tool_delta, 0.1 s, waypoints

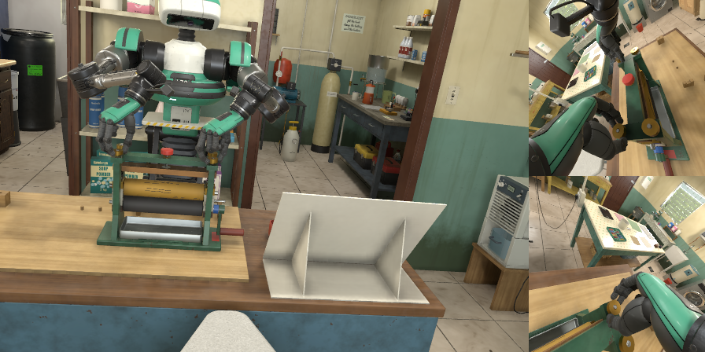R -346 350 1150, 0 100 -2, -67 -1 -74, 25, tips 14 26 125, 24 67 125, 6 65 125, -10 40 66, -21 39 60. L -97 352 1180, 0 100 0, 88 0 48, 24, tips 15 -27 124, 24 -65 125, 7 -66 125, -10 -40 66, -21 -39 60. Base. Camera 630, 4 31 95, 99 -12 0

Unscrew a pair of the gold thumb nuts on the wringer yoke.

R500500501501499487481t502516496i499495499m500494498r500500497l500500498 L499499500500500486482t501484496i499506499m499505498r500500497l500500497 B500500500
